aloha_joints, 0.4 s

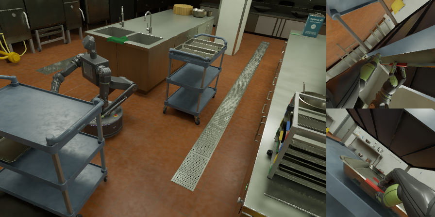R joints 66 -3 -82 56 -3 -24 72, 651 191 575, 51 37 -78, 62 47 63, 0, tips 17 39 121, 21 52 125, 4 49 124, -12 47 121, -28 49 109. L joints 7 2 2 66 148 -54 36, 533 174 539, 37 -20 91, -81 42 42, 30, tips 55 -104 74, 27 -144 97, 4 -154 102, -18 -145 97, -40 -124 84. Torso joints 70. Base. Camera 1128 1956 1762, -63 -55 -55, -69 72 7
[0.115, 0.027, 0.039, 1.149, 2.585, -0.949, 0.627, 0.31, 0.055, -0.104, 0.074, 0.027, -0.144, 0.097, 0.004, -0.154, 0.102, -0.018, -0.145, 0.097, -0.040, -0.124, 0.084, 1.153, -0.054, -1.434, 0.981, -0.052, -0.412, 1.248, 0.00, 0.017, 0.039, 0.121, 0.021, 0.052, 0.125, 0.004, 0.049, 0.124, -0.012, 0.047, 0.121, -0.028, 0.049, 0.109, 0.070, 0.000, 0.000, 0.000]

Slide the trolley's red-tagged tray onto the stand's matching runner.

[0.113, 0.028, 0.038, 1.154, 2.585, -0.946, 0.629, 0.31, 0.056, -0.104, 0.074, 0.027, -0.144, 0.097, 0.004, -0.153, 0.102, -0.018, -0.145, 0.097, -0.040, -0.124, 0.084, 1.127, 0.160, -1.460, 1.469, -0.042, -0.688, 1.264, 0.00, 0.020, 0.071, 0.104, 0.018, 0.025, 0.110, 0.005, 0.038, 0.118, -0.011, 0.041, 0.118, -0.028, 0.049, 0.109, 0.069, 0.000, 0.000, 0.000]
